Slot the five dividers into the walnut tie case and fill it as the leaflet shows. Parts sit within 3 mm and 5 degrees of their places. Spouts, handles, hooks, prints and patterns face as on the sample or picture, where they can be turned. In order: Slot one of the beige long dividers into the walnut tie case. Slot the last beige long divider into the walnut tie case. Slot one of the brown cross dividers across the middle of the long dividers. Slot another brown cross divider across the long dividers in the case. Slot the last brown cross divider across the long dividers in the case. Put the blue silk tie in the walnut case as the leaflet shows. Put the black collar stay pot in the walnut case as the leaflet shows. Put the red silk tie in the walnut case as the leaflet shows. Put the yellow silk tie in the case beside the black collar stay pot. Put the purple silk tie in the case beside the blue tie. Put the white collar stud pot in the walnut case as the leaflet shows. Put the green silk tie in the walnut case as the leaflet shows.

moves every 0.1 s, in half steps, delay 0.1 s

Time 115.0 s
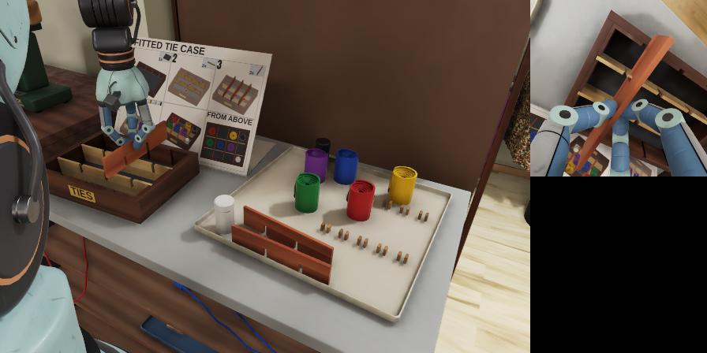C532 R435587423501600499408501539000t500490645i505506644m495505645e449467358

R439510543501504503500
R457518531502502501500
R477526516
R491524506
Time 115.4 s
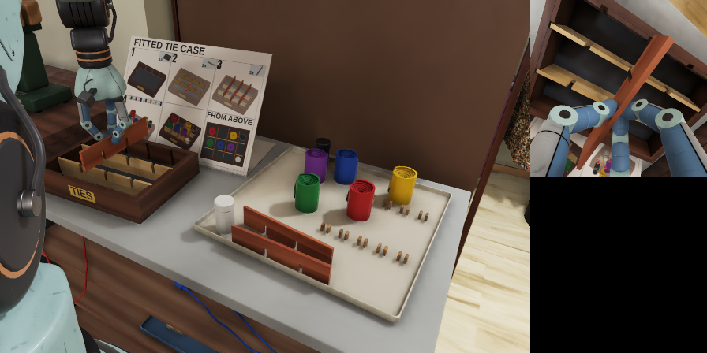C532 R423590430500600499409501541000t500490645i505506644m495505645e441475364

hold
R500502500
hold
hold
R503506499499500502500
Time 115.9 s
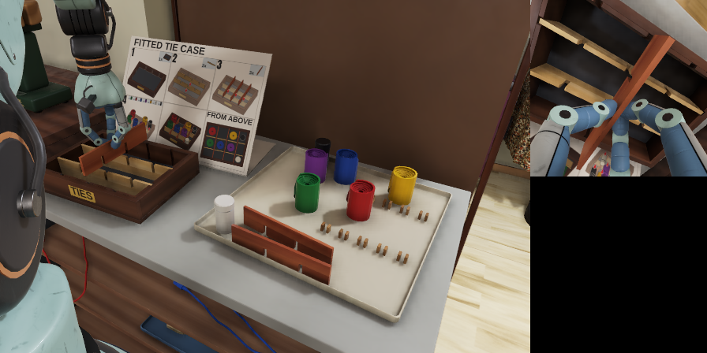C532 R423592431500600499409500541000t500490645i505506644m495505645e441477365

R503512499496500502500
R503514499
R501512498
R502510501
